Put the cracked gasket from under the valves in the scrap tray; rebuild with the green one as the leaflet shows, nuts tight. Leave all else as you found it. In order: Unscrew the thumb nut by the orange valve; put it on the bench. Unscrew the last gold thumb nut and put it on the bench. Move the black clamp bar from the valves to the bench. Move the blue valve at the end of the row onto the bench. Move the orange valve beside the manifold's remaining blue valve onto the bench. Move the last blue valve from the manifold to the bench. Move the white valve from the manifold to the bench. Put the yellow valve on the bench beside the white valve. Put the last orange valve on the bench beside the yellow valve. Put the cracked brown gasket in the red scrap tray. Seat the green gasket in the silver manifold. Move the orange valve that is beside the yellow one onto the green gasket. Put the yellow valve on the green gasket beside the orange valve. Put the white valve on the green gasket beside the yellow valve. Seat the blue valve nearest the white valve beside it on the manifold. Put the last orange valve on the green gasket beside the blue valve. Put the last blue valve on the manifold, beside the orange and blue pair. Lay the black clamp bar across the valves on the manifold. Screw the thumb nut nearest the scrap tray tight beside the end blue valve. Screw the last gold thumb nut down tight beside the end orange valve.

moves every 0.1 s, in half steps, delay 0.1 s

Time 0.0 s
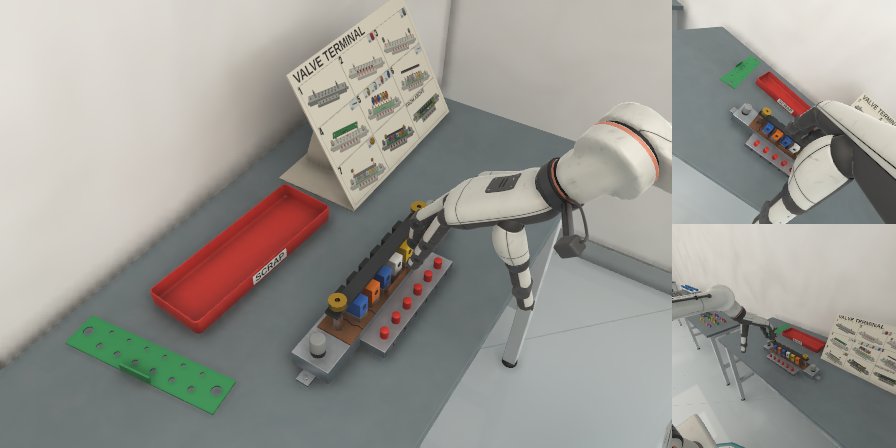C543 R547667399501600500414500551136t521485675i530648677m506649678r482650673l460647646e673607346

hold
R500496500
R501484501e500486500
R503470500e500468500
R503458500e500458500
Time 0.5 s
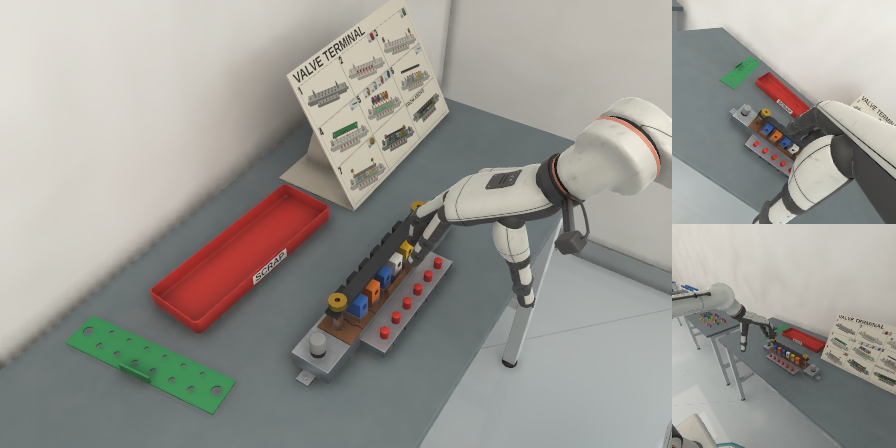C543 R547665399501600500414500551136t521485675i530648677m506649678r482650673l460647646e673606346

R500450500e500458500
R500448500e499460501
R501456501e500460500
R501460501e500460500
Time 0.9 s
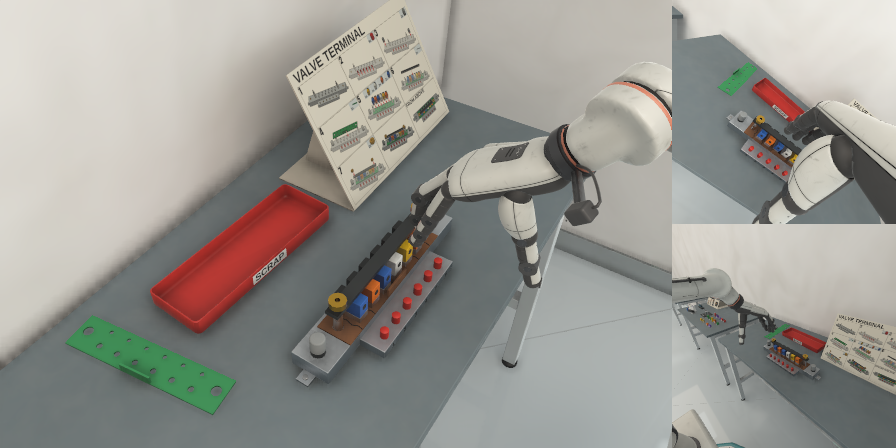C543 R547654399501600500414501551136t521485675i530648677m506649678r482650673l460647646e673597346

R501460501e500460500
R500460500e500460500
R500458500e500460500
R500458500e500460500
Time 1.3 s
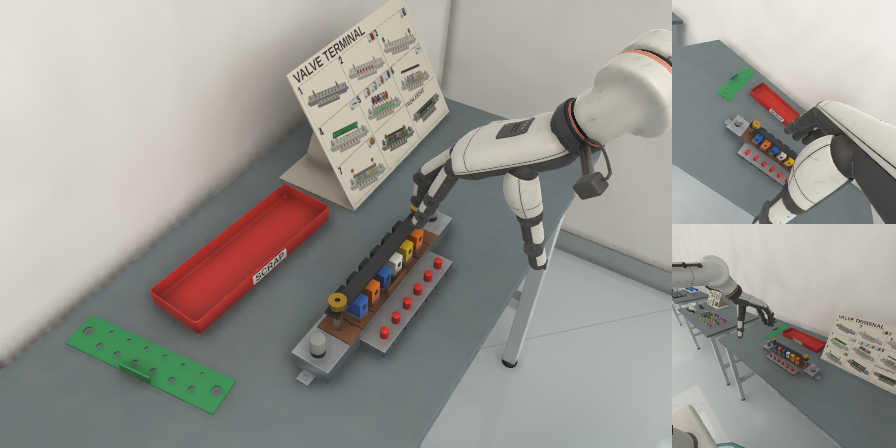C543 R547646399501600500414501551136t521485675i530648677m506649678r482650673l460647646e673588346

R503460500e500460500
R503462500e500460500
R501466501e500460500
R501478501e500466500
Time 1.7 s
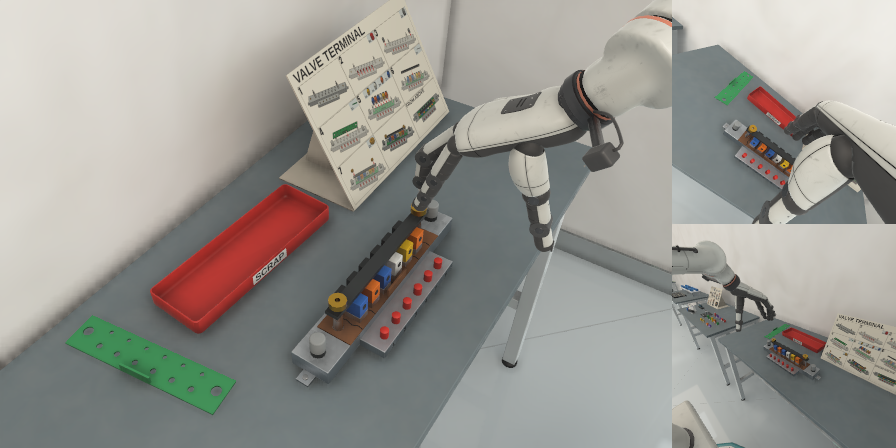C543 R547637399501600500414501551136t521485675i530648677m506649678r482650673l460647646e673579346

hold
hold
hold
hold
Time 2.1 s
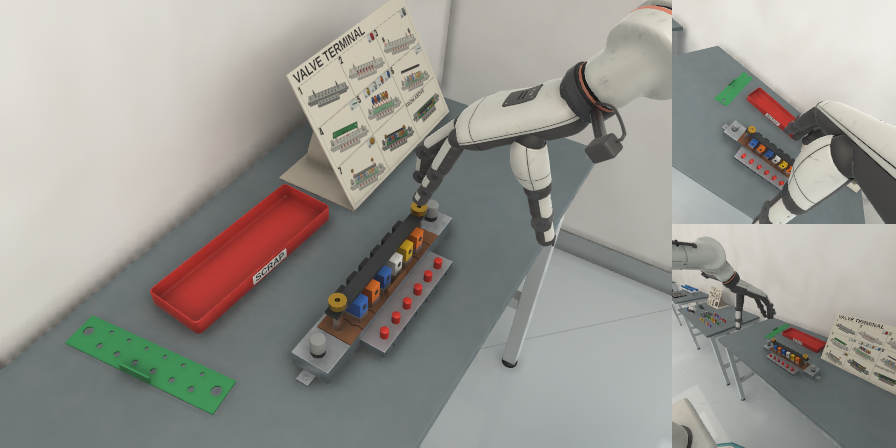C543 R547636399501600500414501551136t521485675i530648677m506649678r482650673l460647646e673575346

hold
B503502500
B513508500
B527515500
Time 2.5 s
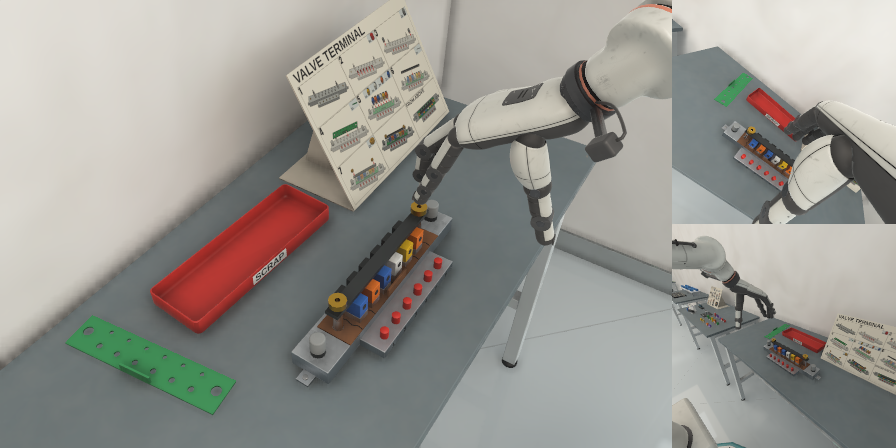C543 R547635399500600500414500551136t521484675i530648677m506649678r482650673l460647646e673575346

B537521500
B538522501
B531519501
B518511500
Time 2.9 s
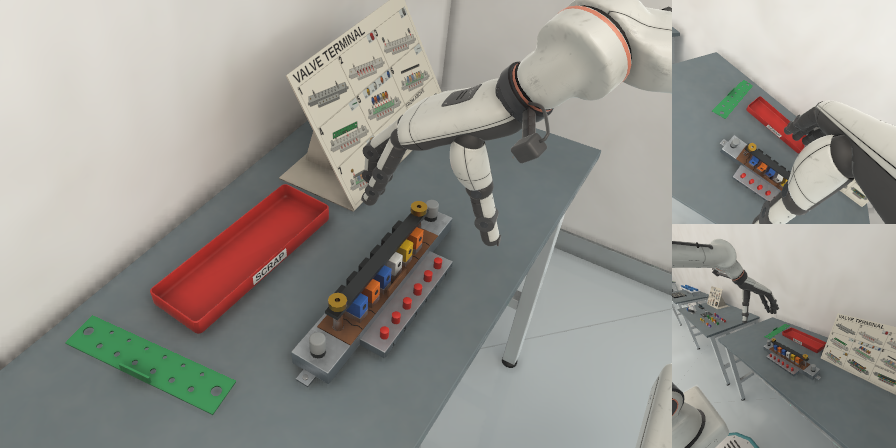C543 R528636399501600500414501551136t521484675i530648677m506649678r482650673l460647646e657575346

hold
hold
hold
hold
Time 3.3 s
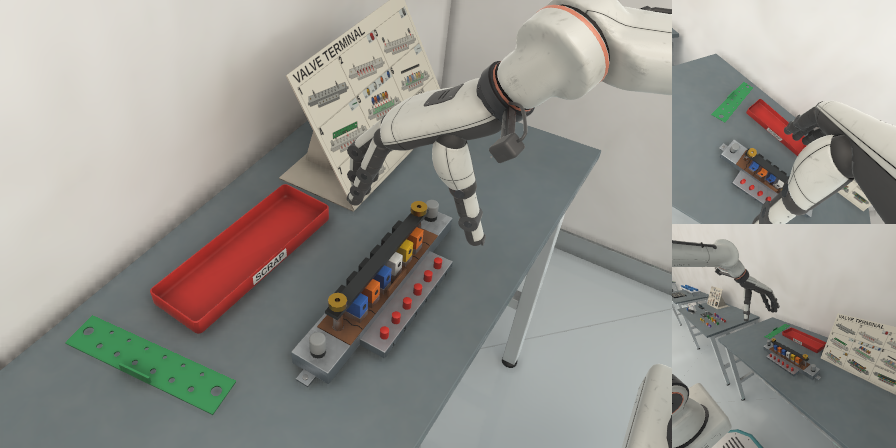C543 R526635399501600500414501551136t521484675i530648677m506649678r482650673l460647646e651575346

hold
R500500500
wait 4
Ri501500500r500489502l500498501
Ri502500500m502500500r500447494l502472509
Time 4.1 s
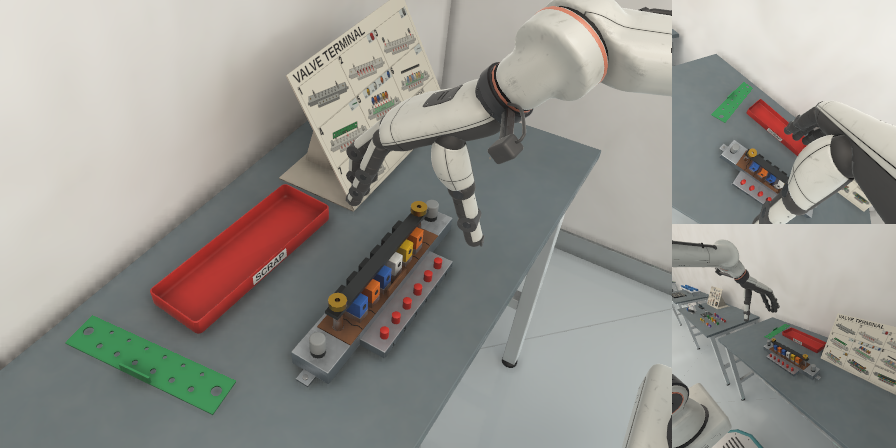C543 R525635399501600500414501551136t521484675i530649677m506649678r482650673l460647646e651575346

Ri503500500m503500500r502412457l508428497
Rr504426428l510413459
Rr502465437l506443434
Ri501500500r501494469l502481447
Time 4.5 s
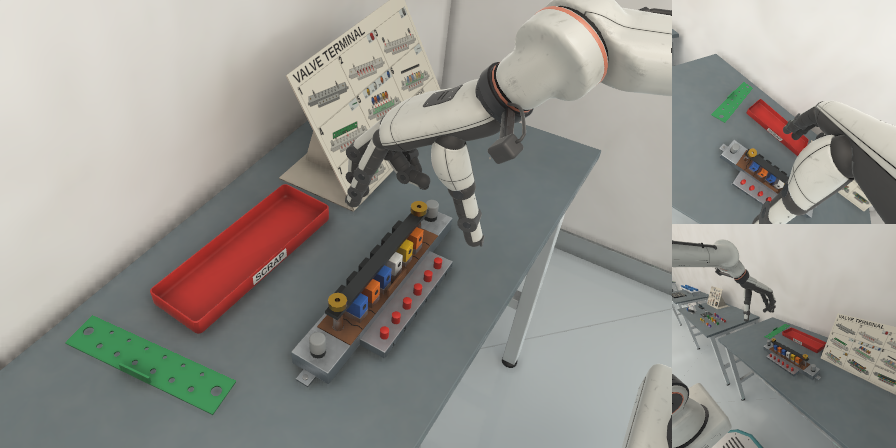C543 R525635399501600500414501551136t521484675i533648677m508649678r484562631l468573641e651575346

Rr501499493l500500476
Rr501500497l501500497
R502504509500506500500t500505501i500492501m500494500r500501493l501501496
R505514520500516500500t500511501i500486501m500489500r500501494
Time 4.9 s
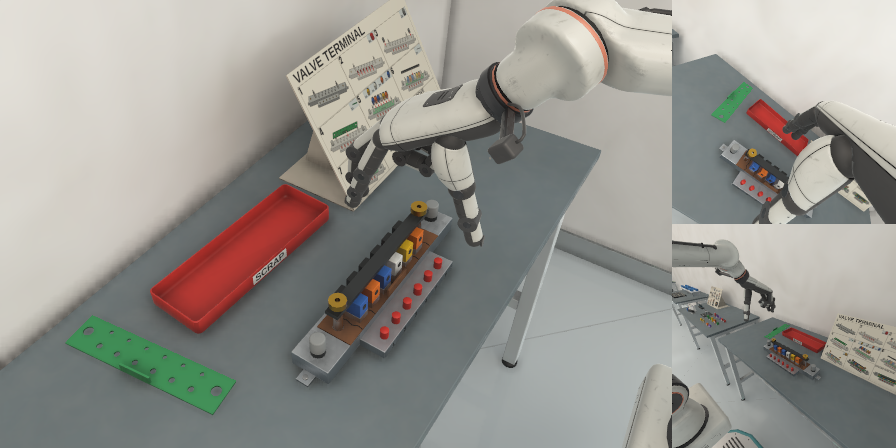C543 R525635399501600500414501551136t521484675i534648677m509649678r486556600l469554588e651575346

R510530540500530500500t500512501i500486500m500488500
R513546561500548500500t500513500i500489500m500488500
R514558577500560500500t500512500i500489500m500488500
R515562584503566500500t500513500i500487500m500488500
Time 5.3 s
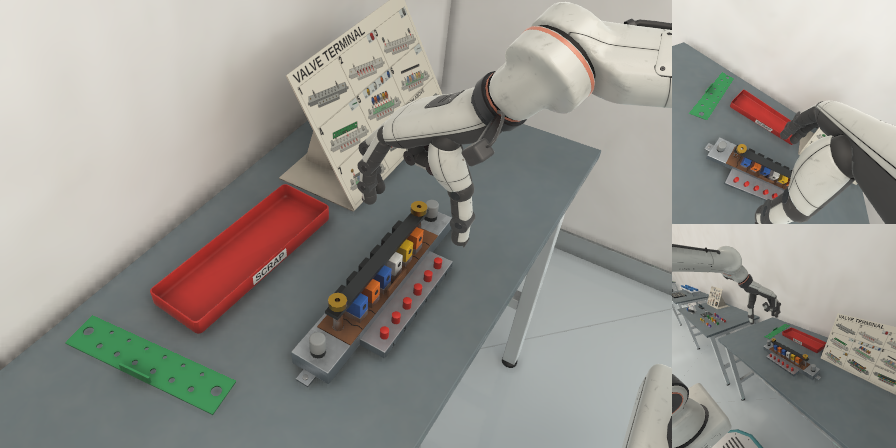C543 R527642407500600499428501569115t522498677i534632678m509636678r486557594l470555585e649574347

R518564587503570500500t500513500i500488500m500488500
R519566589503570500500t500512500i500488500m500488500
R516566588503570497500t500511500i500488500m500488500
R516566588503570497500t500510500i500488500m500488500
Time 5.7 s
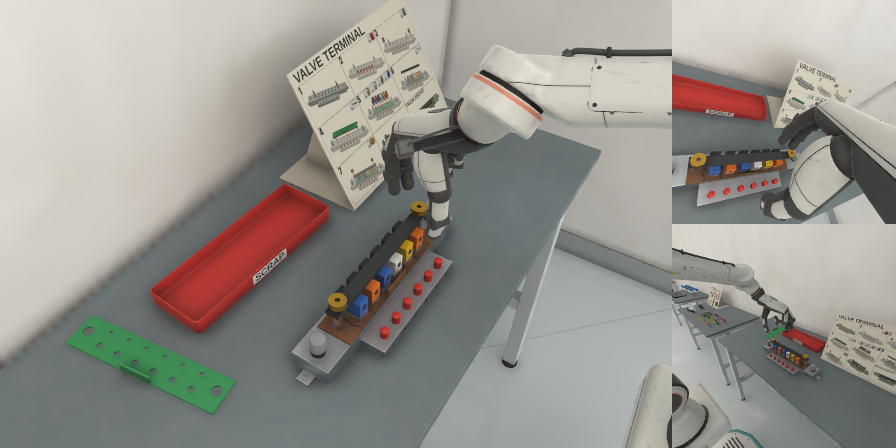C543 R531656426499600498471502596083t522514677i533616678m509620678r486557594l470555585e637573352

R518568590503570497500t500510500i500488500m500488500
R518568590504570499500t500509500i500494500m500488500
R518564587504568499500t500509500i500495500m500490500
R518562584501568499500t500508500i500496500m500495500
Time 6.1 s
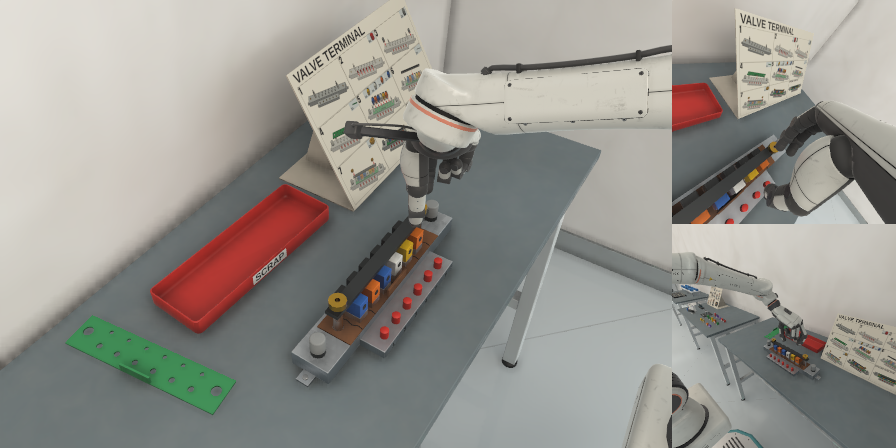C543 R534670445499600499523502597056t522526677i533602678m508605678r486557594l470555585e618576363

R516552570501556499500t500502499m500498499r500500499
R511538550503538497500t501517496i499489498m500491497r500500496l500500497
R507520526501522499500t500502500i500499500m500499500r500500499l501500500
R504506510503510500500t500511498i500495499m500495499r500500499l500500499
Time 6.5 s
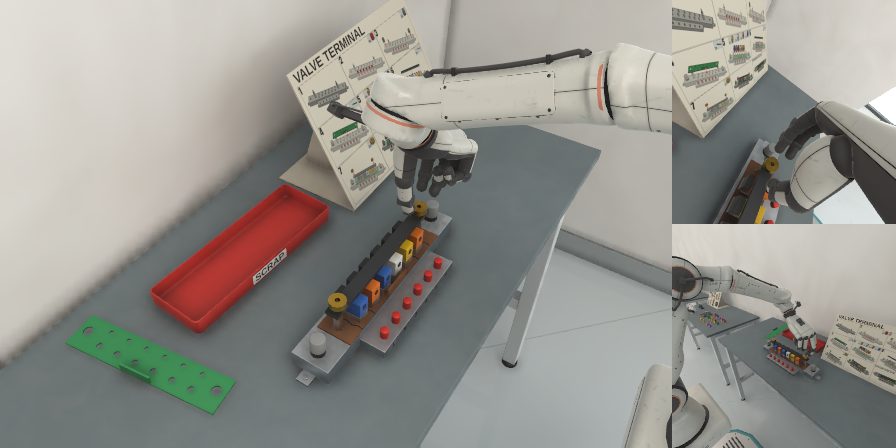C543 R537682460500600499561501580041t522535675i533596678m508597677r486557593l470556584e602583376

R501500501503502500500t499493502i501505501m500504502r500500502l500500502
R501500499l500500501
hold
Ri500502500
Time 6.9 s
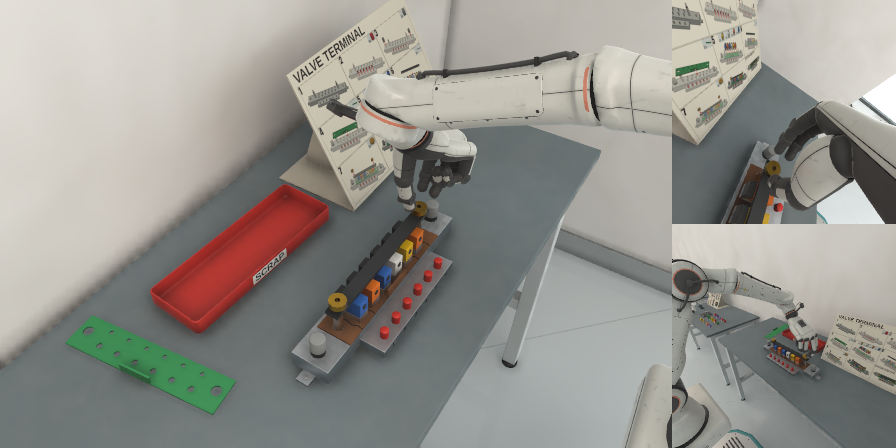C543 R537683461500600500564500577038t521537676i534596678m508597678r486557594l470555584e600584377

hold
R501496499
hold
hold
R504498499
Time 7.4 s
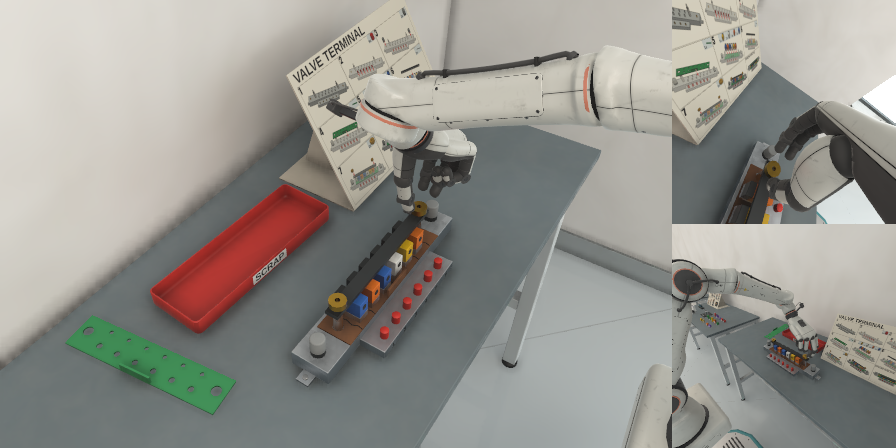C543 R537683461500600500564500577042t521535676i534598678m508598678r486557594l470555585e600584377

hold
R503500500t500503500i500498500m500497500
R501512499t500505499m500498499
R503526500t502518496i499492498m500491497r500501497l500500497
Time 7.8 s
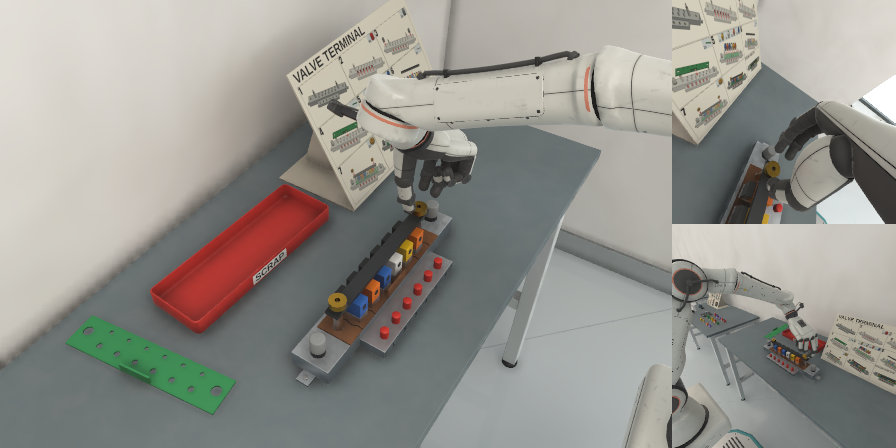C543 R537683462500600500564500577040t521536676i534597678m508597678r486557594l470555585e601584377

R503530500t501500500i499500500m500499500r499500500l501500500
R503524500t501510498i499495499m500494499r500500498l500500499
R501512499t499491502i501502501m500503501r500500502l500500502
Rt499501500i500499500m500499500r500500499l500501500
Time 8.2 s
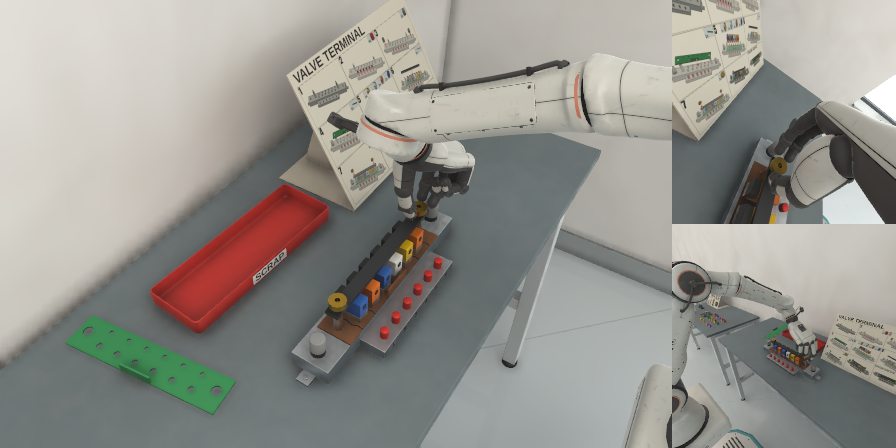C543 R537689462500600500564500577027t523544675i533593677m508591677r486557592l470555584e599585378

Rt499493502i501502501m500504501r500500501l500500501
Rt499497501r500500501
Rt500499501i500499501m500499501
Rt500505500i500495500m500496500l501500500
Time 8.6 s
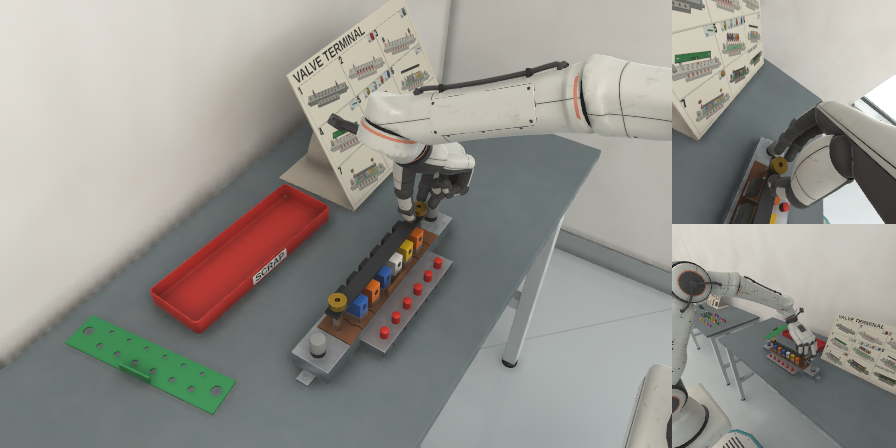C543 R537689462500600500564500577035t521539677i534594678m508594677r486557594l469555584e599585378

hold
Rt500505500i500494500m500495500
Rt500504500i500495500m500496500
Rt500499500i500495500m500496500
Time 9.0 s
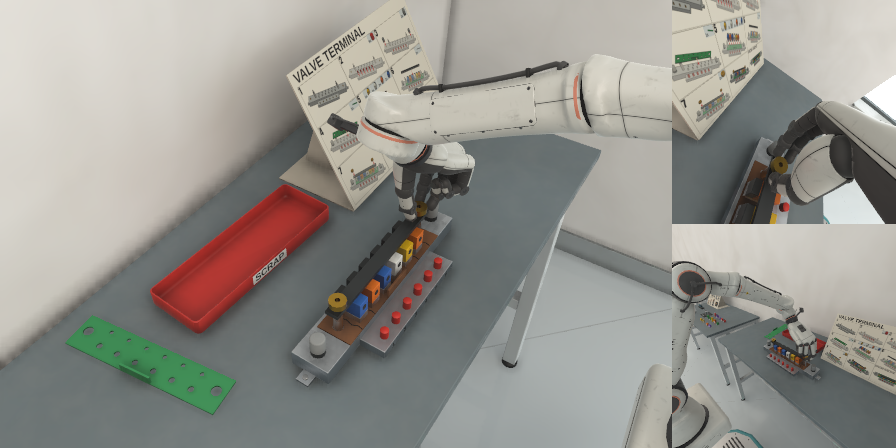C543 R537689462500600500564500577024t521544677i534588678m508589678r486557594l470556584e599585378

Rt500505499i499497499m500498499r500500499
Rt501517495i498492497m500493497r500500496l500500497
Rt503529490i498488495m500489494l501500496
Rt503530489i498486495m500487494r500500496
R503496500500496500500t503530489i498485495m499486494r500500496l501501496
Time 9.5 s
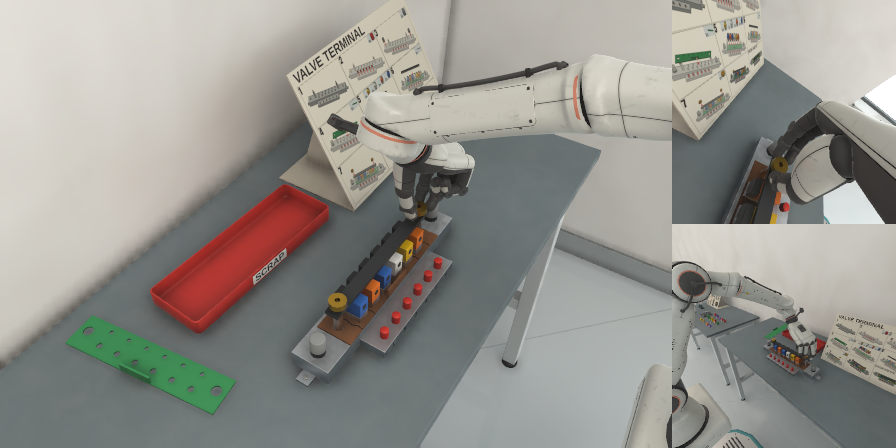C543 R537689462500600500564500577020t522546676i534587678m509587677r486557590l470556581e599585378

R503496500500472500500r500500496
R503496500500446500500r500501496l501501497
R503496500500424500500r500501496l500501497
R503496500500412500500
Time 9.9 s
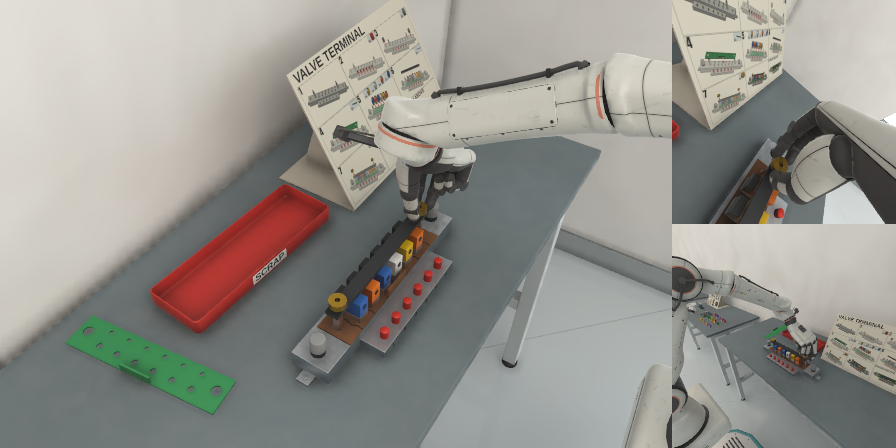C543 R537689462501600500540500591019t522546676i534586678m508587677r486557586l470557577e603582376

R504496499501412501500r499501496l500501497
R504496499500420503500
R504496499500432503500r499501497l500501497
R503496500500442503500
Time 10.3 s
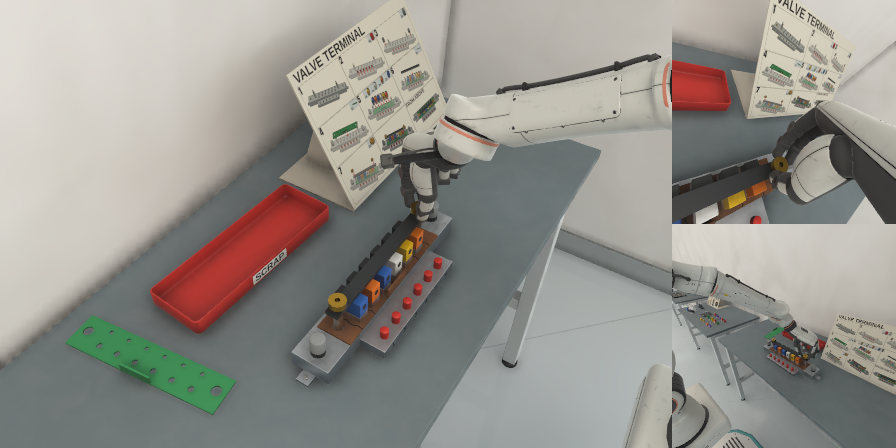C543 R538689461502600499479501598019t522547676i534586678m508587677r486558582l470558574e616577370

R503496500500452503500r500502498l500501499
R503496500500462503500
R503496500500466503500
R503496500500470503500
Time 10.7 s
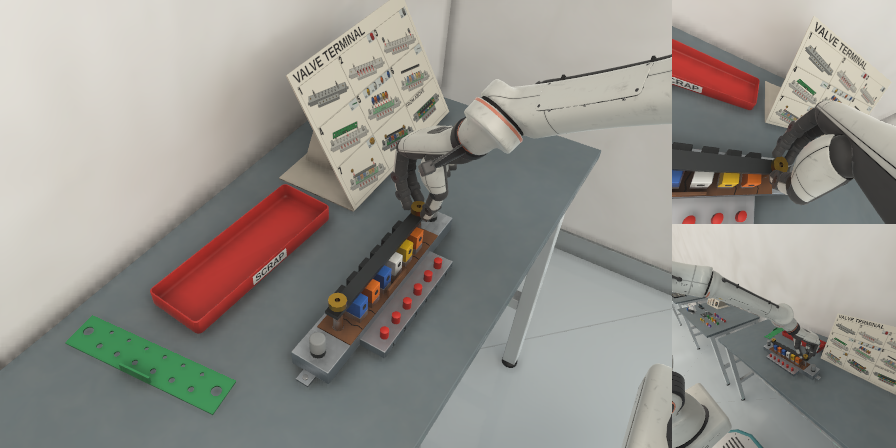C543 R538689461501600499447501585019t522547676i534586678m508587677r486560580l469559572e621576369

R503496500501472501500
R503496500501472501500
R504496502499472501500
R504498502499470501500
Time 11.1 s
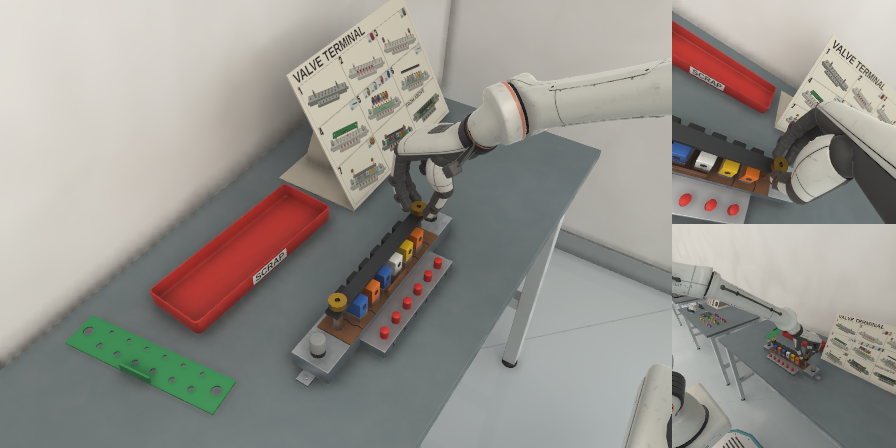C543 R538689462501600500430500571019t522547676i534586678m508587677r486560580l469559572e622576370

R501498501499466501500
R501496501499462501500
R503496503499458501500
R503498503499452501500
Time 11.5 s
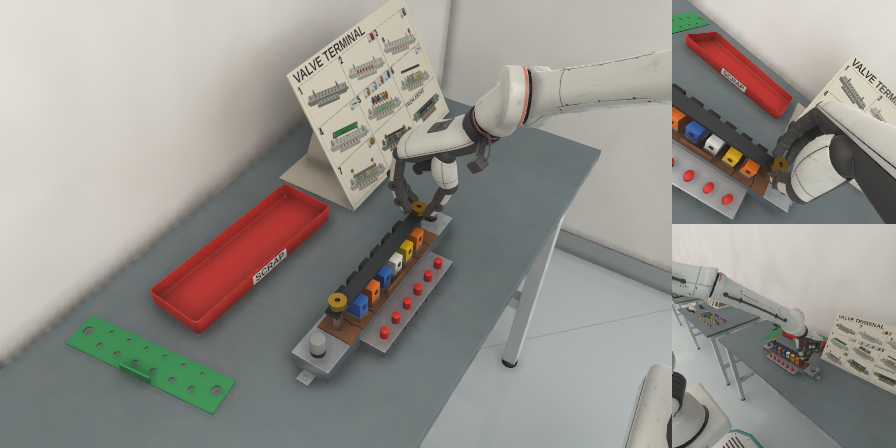C543 R538689462501600500413501549019t522547676i534586678m508587677r486560580l469559572e621577374

R501498501500450500500
R503498503500450500500
R503498503499456501500
R503498503499474501500
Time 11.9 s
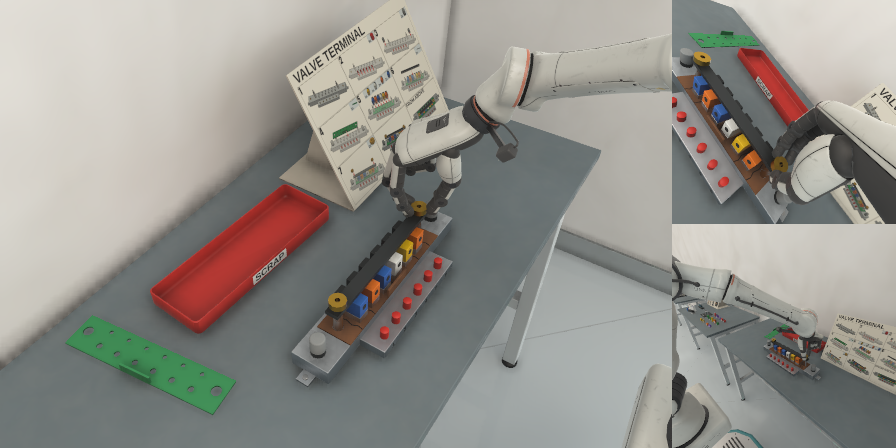C543 R538689462501600501401500515019t522547676i534586678m508587677r486560580l469559572e619579381

hold
Rt502528490i497485495r499501499
hold
R503498500t501519494i498490497m500491497r500501500
Rt500505499i499498499m500498499r501500500
Rt500499500i500501500m500501500
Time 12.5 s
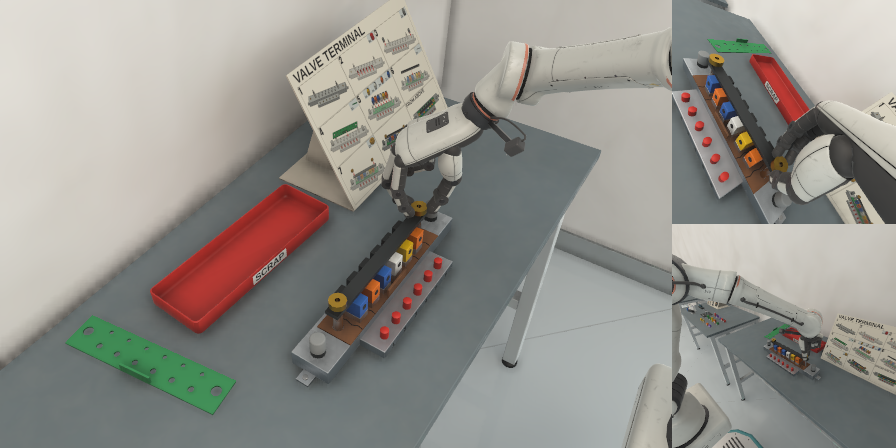C543 R538689462500600500400500508021t522546676i534587678m508588678r486561580l469559572e618580384

Rt500499500i500501500m500501500r500499500
Rt500498500i500501500m500501500
Rt500498500i500502500m500502500
Rt500494500i500506500m500505500r500499502l500499502
Ri499507500m500506500l500499504
Rt500496500i499504500m501503500r500498508l500498504
Rl501498508
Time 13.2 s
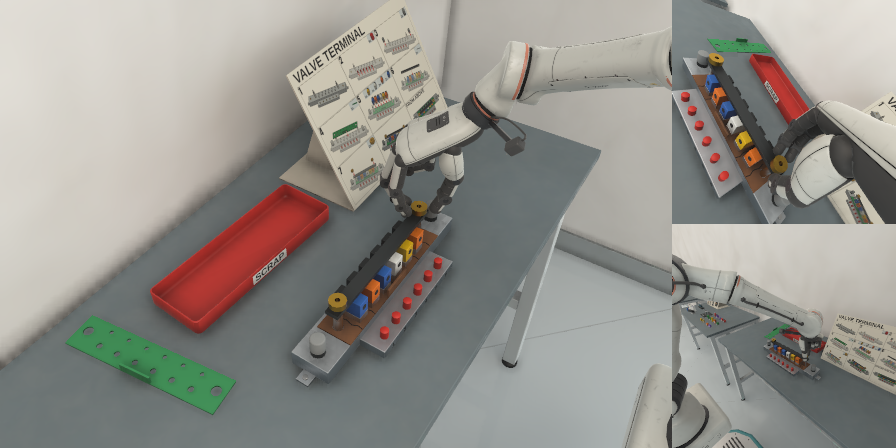C543 R538689462500600500400500508033t522540676i534594678m508594678r486559581l469558574e618580384

R496496504i500499500
R479494522r500500503l500500504
R462494532r500500503l500500502
R452496522l501500502
